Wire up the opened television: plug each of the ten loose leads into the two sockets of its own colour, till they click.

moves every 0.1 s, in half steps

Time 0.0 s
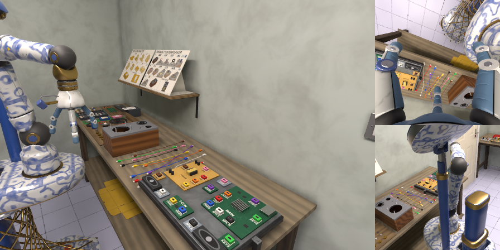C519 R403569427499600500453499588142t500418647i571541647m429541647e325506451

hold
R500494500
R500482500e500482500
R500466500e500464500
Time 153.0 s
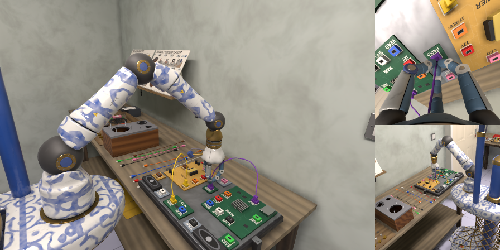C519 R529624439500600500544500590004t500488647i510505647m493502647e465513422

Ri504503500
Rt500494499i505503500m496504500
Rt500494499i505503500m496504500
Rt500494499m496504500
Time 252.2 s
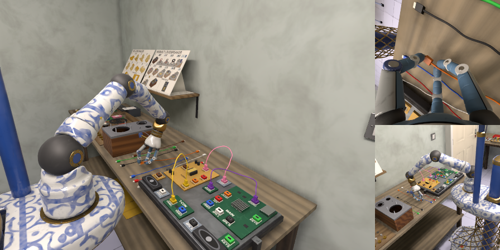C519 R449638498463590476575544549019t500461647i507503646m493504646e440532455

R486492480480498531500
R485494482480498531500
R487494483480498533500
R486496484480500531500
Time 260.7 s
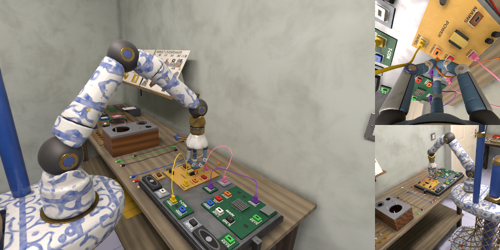C519 R513614450500600500578500562000t500490648i506503646m495503645e453504421

Ri495499498m505496496
Ri494500498m502499499
Rm501500500
Ri493500497
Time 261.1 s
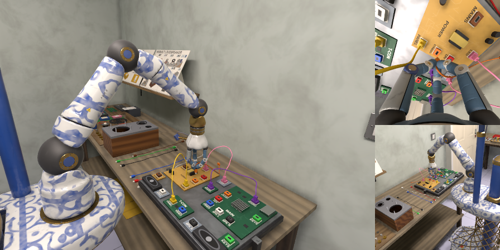C519 R513614450500600500578500562000t500490648i506504646m494504646e453504421

hold
Rt500502499i498499498
Ri499499499
Ri500499499m503498498
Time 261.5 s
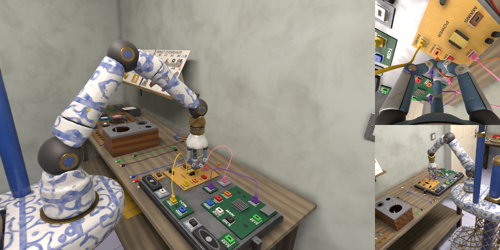C519 R513614450500600500578500562000t500490648i506504646m493504646e453504421

Rm502499499
hold
Rm501499499
hold
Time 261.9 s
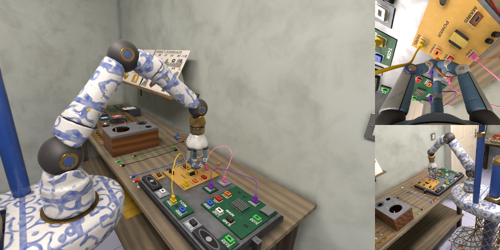C519 R513614450500600500578500562001t500490648i507504646m493504646e453504421

R496504505493500495500
R491512512482500491500
R487520519471500487500e469522561
R486522521464500483500e459532577
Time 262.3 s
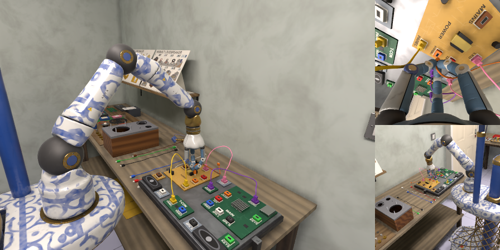C519 R511617452508598484578504562001t500490647i507504646m493504646e449507428

R488520517468500482500
R494520511479500488500
R501516503489500494500
R505512498
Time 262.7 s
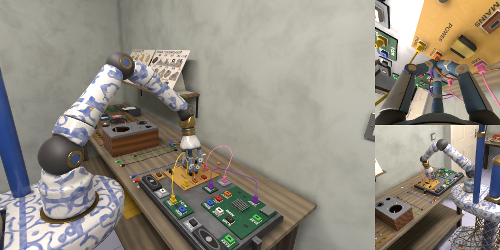C519 R510621453515595471579506562001t500490647i507503646m493504646e444512439

R503504497498498499500
hold
R500500500
hold
hold
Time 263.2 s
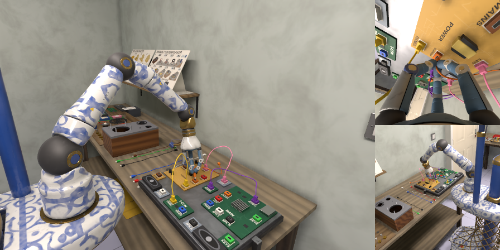C519 R511621453515594471578506562001t500490647i507503646m493504646e444513439

R499500496
R500502494
hold
R501502498
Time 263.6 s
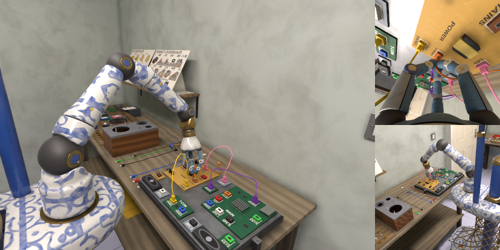C519 R511622452515594471578506562001t500490647i507503646m493504646e445513439

hold
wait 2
R502502501
R503502499
R503502499
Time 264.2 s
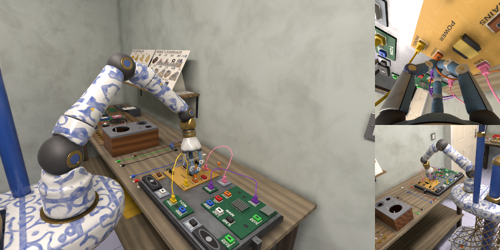C519 R511622452515594471578506562001t500490647i507503646m493504646e445513439

R501502498
hold
R500502500
R497502501500498500500
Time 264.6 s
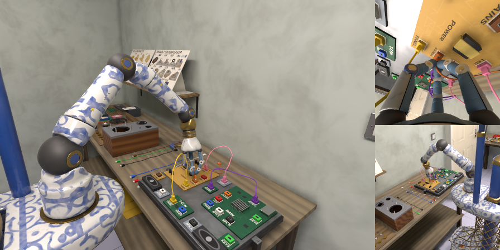C519 R511623452515594471578506562001t500490647i507503646m493504646e445513439

R495502502500486500500
R495500502500474500500m502499499
R495500502500466500500m504498499
R496500501500466500500m505497498
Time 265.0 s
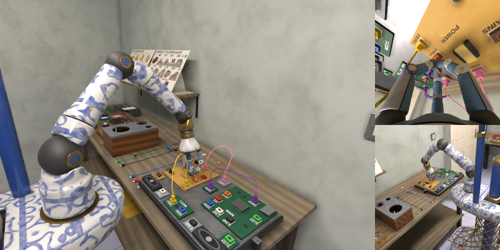C519 R510623452520594474566507575001t500490647i507503646m493504646e444511438

R496500499500474500500m506496498
R498500499500480500500m507496497
R501502498m508496496
R501504498502498501500
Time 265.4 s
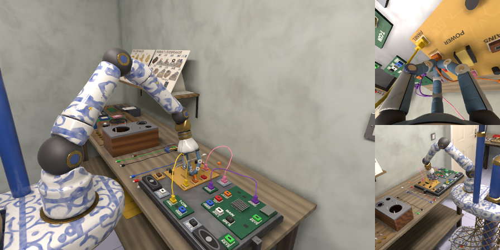C519 R510623452524594477554507584000t500489648i507503646m494503646e443509436

R505504493510502508500m508497495
R510502491517504517500m508497494
R513500488520506522500m508498494
R513500488522506523500m507498494
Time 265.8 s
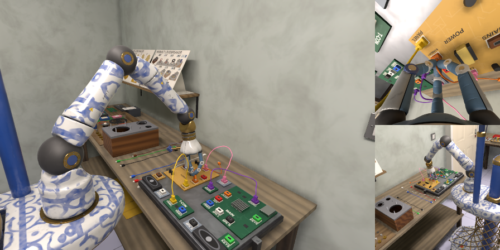C519 R511623451514598486556504583000t500490647i507503645m495503645e450508429

R513500488522506521500m506497495
R511500487520506520500t500503499i498499500m506497496
R507500492512504513500t500505498i497499500m506496497
Rt500506498i496498500m503497499
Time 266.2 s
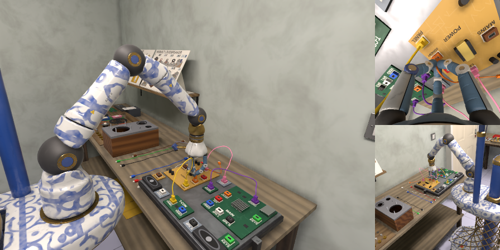C519 R512623450500600499558501581000t500490647i507504645m495504644e457507421

Rt500504499i495498500m501498500
Rt500503499i494498499m500499500
Rt500502498i493498498
Rt500502499m502498500
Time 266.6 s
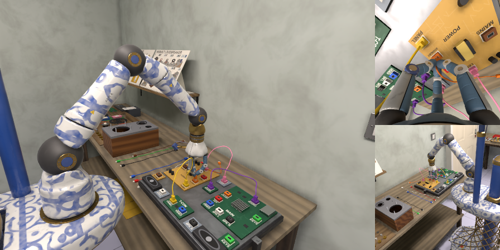C519 R512622450500600499558500581000t500490648i506503646m493504646e458507421

Ri493498496
R503506499t500503499i493499496
Ri493500495m504499499
Ri494500495m504500498
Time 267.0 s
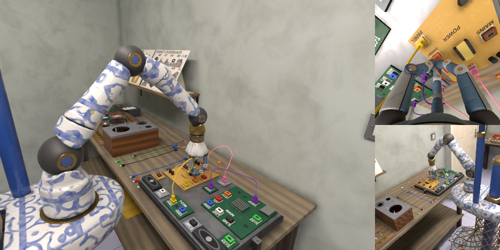C519 R513623450500600499558500581000t500490648i505503646m494503646e458507421

R500504500i495501495m505500497
Ri497500497m505500496
Ri499499500m506500496
Ri500498501m507499496
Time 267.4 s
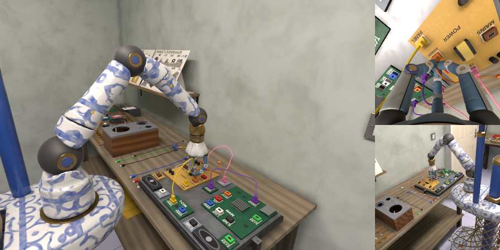C519 R513623450500600499558501581000t500491647i505505644m494504645e458507421

Rm508497497
Rm509496497
Ri500497501m509495497
R500504500500498500500i500498500m509494496
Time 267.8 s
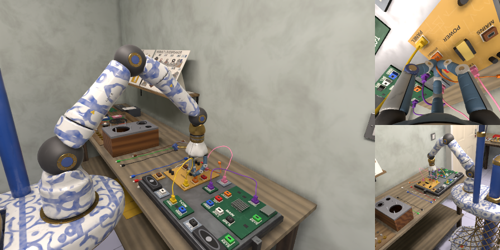C519 R513623450500600499558501581000t500490648i506504646m495503646e458507421

R500504500500496500500i499499500
R498506499
R498508499m507497495
R500510500
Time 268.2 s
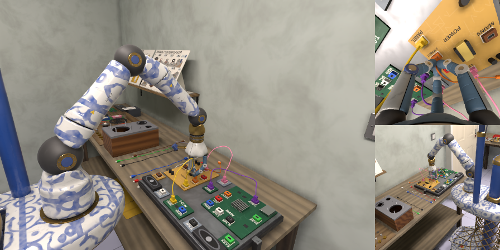C519 R512623450500600499557500582000t500489648i507503646m495502646e458507421

R500512500m506498495
Ri498500499m505499495
Ri497499498
R501506498i496499498m505498496
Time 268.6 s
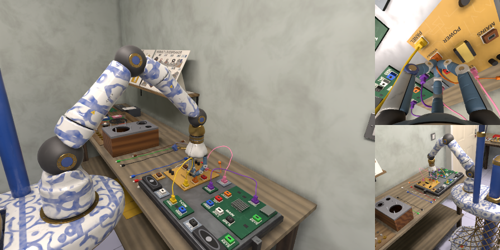C519 R512624450500600499557500582000t500491647i506504646m495504645e458508421

Rt500504498i495497498m505496497
Rt500505498i494496498m505495498
hold
R501510496
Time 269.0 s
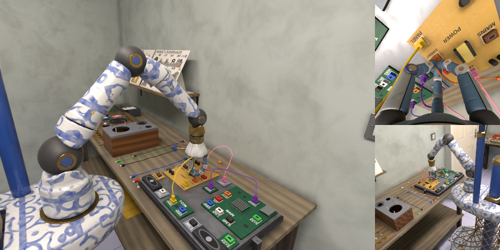C519 R512624450500600499557500582000t500490648i506503646m495503645e458508421

R502516494t500502499i499500500m500500501
R502520494t500504498i498500499
R501524496t500505497
hold
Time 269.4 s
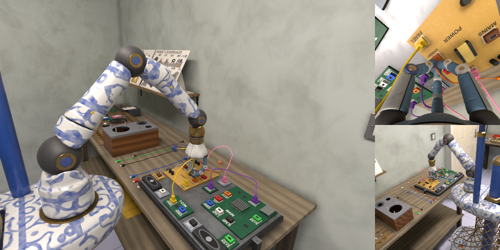C519 R512624450501600500557500582000t500490647i506503645m495503645e459508421

Rt500507496i498500500
Rt500509496
R501522498t500511495m499500502
Rt500512495
hold
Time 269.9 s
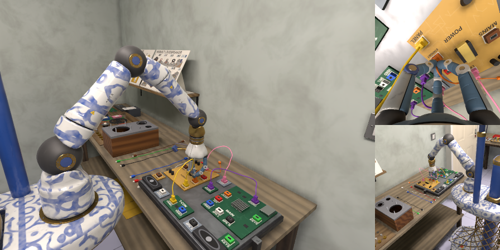C519 R512624450501600500557500582000t500491647i506504645m495504645e459508421

Rt500502499m499499501
R503516499t500502499i499499500
R500508500t500503498m499498502
R500502500t500505498m499497502
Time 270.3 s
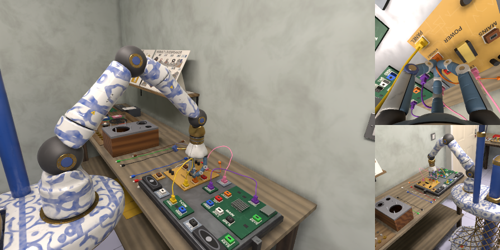C519 R512624450500600499557500582000t500490647i506504645m495503645e458508421

R500496500t500506497
R500496500t500504498
Rt500503498m499499500
Rt500503499m500500499
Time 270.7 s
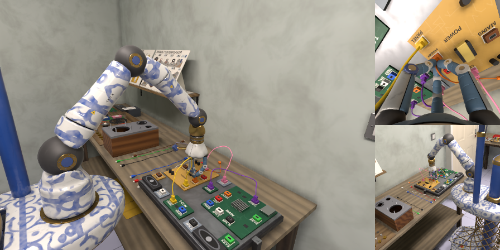C519 R513624450500600499557501582001t500489648i507504646m494503647e458508421

hold
hold
hold
Rt500494499i503502501m497502500
hold
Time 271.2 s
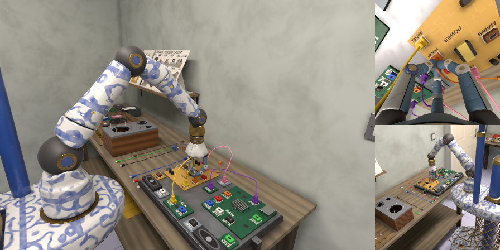C519 R513624450500600499557501582002t500489648i507504646m492504646e458507421

Rt500494499
Rt500494498
Rt500494498
Rt500492499
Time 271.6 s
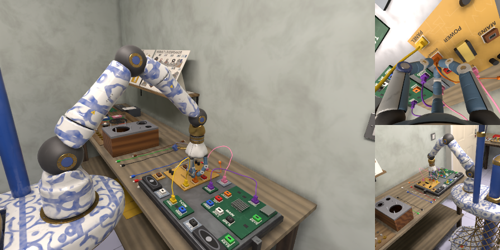C519 R513624450500600499557500582011t500482646i510506647m490506646e458507421

Rt500489501
Rt500489501
Rt500493501
hold
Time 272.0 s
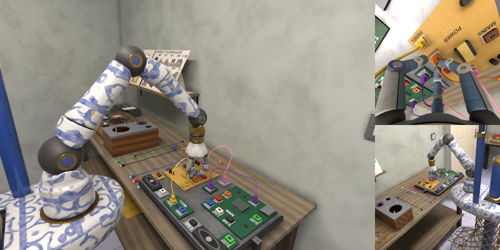C519 R513624450500600499557500582020t500469646i510506647m490506647e458507421

hold
R504500506
R509502512
R505502508
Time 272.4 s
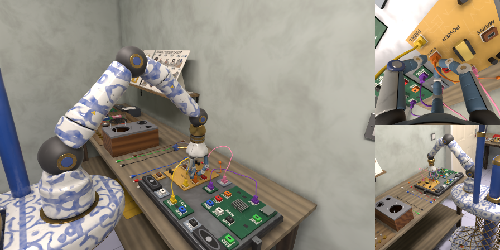C519 R513624451500600499557501582020t500468646i510506647m490506647e459508422

hold
hold
R500500500
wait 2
Ri495497499m505497499
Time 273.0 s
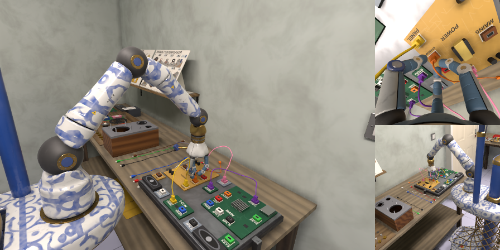C519 R514624451500600499557501582020t500468646i510506647m490506647e459509422

hold
hold
Ri498499499
hold
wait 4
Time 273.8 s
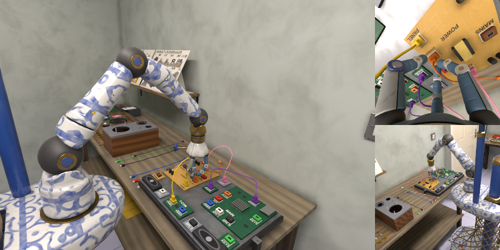C519 R514624451500600499557501582015t500468646i507503646m493503646e459509422

R495494507
R488490515502500501500
R484486520508502501500
R483484524516506502500
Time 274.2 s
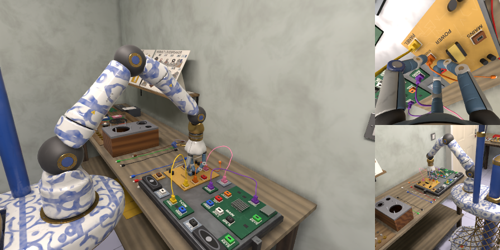C519 R511622454500600502557499582015t500468646i507503646m493503646e457507422

R483484528530512505500m502500499
R482486532543516509500
R487484536555518512500
R492486540558520515500
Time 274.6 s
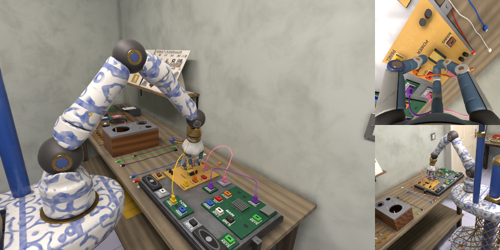C519 R507619463495593537569476569015t500468646i507503646m493503646e460504410

R499488538558520517500
R503490537556518516500e552524432
R507490534548514515500e550530444
R507490532538510512500
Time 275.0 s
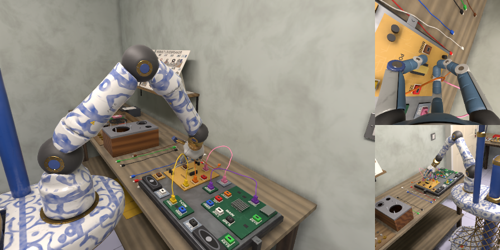C519 R508616472492573568580464548015t500468646i507503646m493503646e471508397

R509492529524506509500
R507494522513502505500
R502496513
R501498504
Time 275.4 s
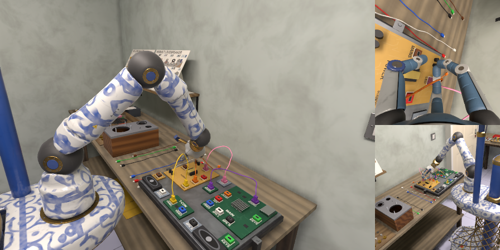C519 R509615476491567574582463543015t500468647i507503646m492502646e475511394

R499500502502500501500
hold
R500500500
Rt500509500
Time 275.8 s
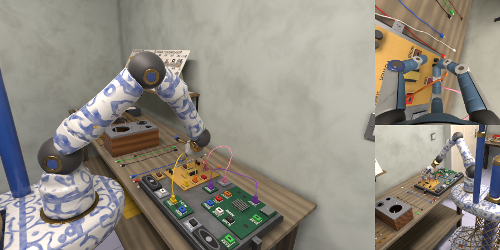C519 R509615476491566575582463543015t500469647i507503646m493502646e475512393

Rt500506503
Rt500506503
Rt500507502
Rt500511499
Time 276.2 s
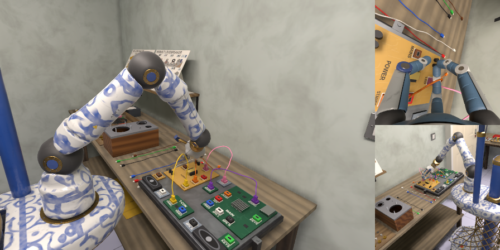C519 R509615476491566575582463543008t500478649i507503646m493502646e475512393

Rt500513498
Rt500512497
hold
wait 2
Ri506504500
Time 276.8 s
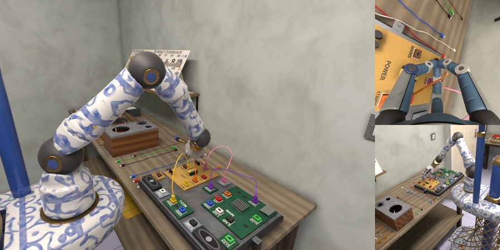C519 R509615476491566575582463543001t500491647i507503646m493503646e475512393

hold
hold
Rt500501500i506504500
Ri507504500
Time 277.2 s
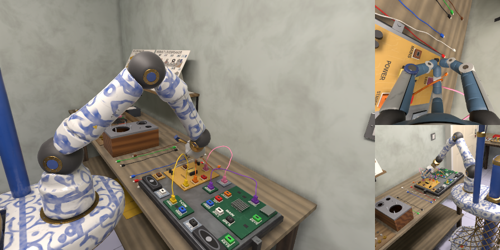C519 R509615476491566575582463543004t500491647i512507646m493503646e475512393

Ri507504501
Ri507504501
hold
hold
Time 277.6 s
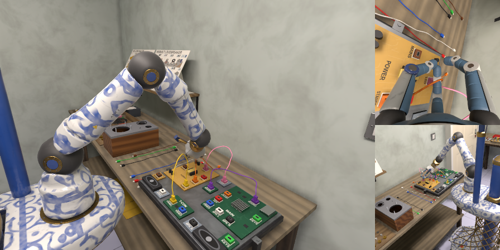C519 R509615476491566575582463543010t500491647i520512647m493503646e475512393

R497488514
R495476530503500499500
R494470545504500499500
R495466556504500499500
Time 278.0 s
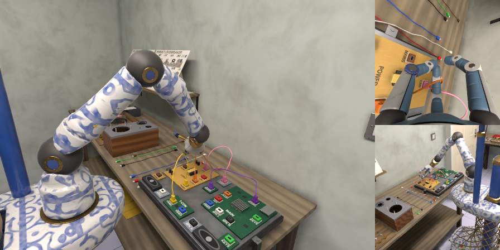C519 R508612480491565575582462542012t500491647i522513647m492502646e474511395

R493462567504500499500
R492462576506500500500
R490468581
R490476586
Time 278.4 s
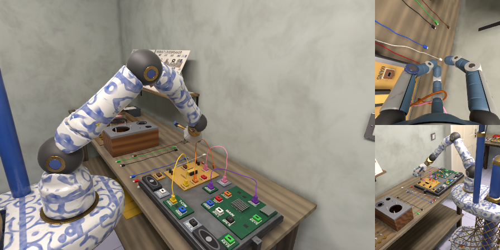C519 R506603498491562578582461541012t500491647i522513647m493503646e472511402

R490484581
R491490571500500500500
R493494559
R495496549
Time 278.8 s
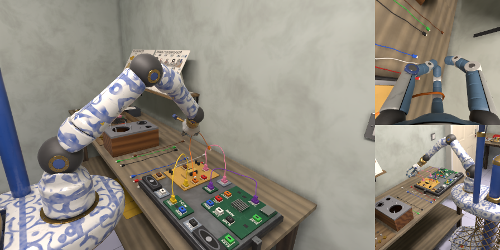C519 R504601514491562578582461541011t500491647i522513647m493504646e471514412

R495500537
R497500526
R500500513
hold
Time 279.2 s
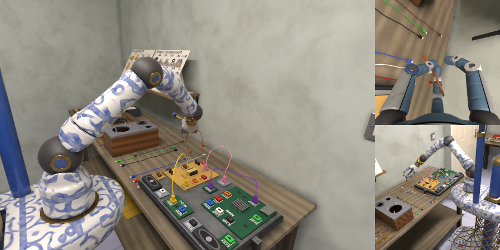C519 R504601520491562578582461541011t500491647i522513647m493504646e471515416

hold
hold
R500500500
hold
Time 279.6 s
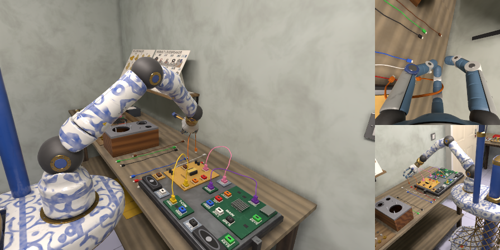C519 R504601520491562578582461541011t500491647i522513647m493504646e471516416

hold
Ri493496500
hold
hold
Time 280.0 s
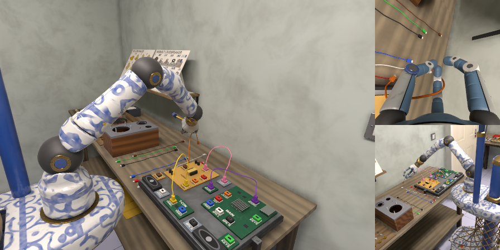C519 R504601520491562578582461541008t500491647i518510647m493504646e471516416

hold
hold
hold
hold
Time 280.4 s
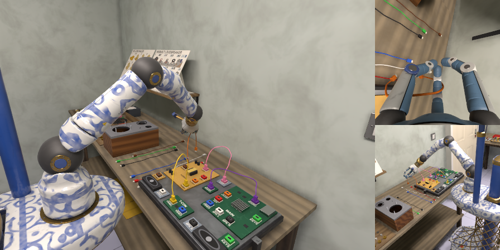C519 R504601520491562578582461541006t500491647i515509647m493504646e471516416

hold
hold
hold
hold
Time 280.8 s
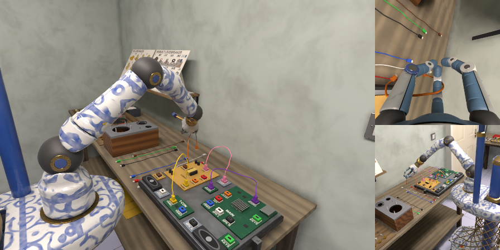C519 R504601520491562578582461541006t500491647i515509647m493504646e471516416

hold
hold
hold
hold
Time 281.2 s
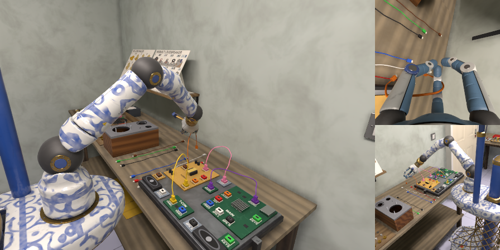C519 R504601520491562578582461541006t500491647i515509647m493504646e471516416

hold
hold
R498480499
R496462499
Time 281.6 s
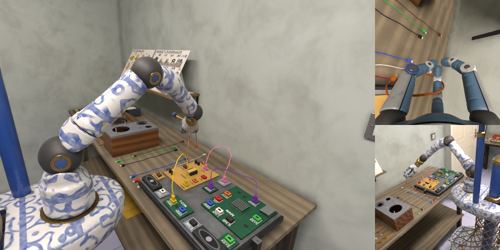C519 R504600520491562578582461541006t500491647i515509647m493504646e471515416

R484454498498504499500
R469456497497512501500
R452468497497522501500
R442484496496532501500
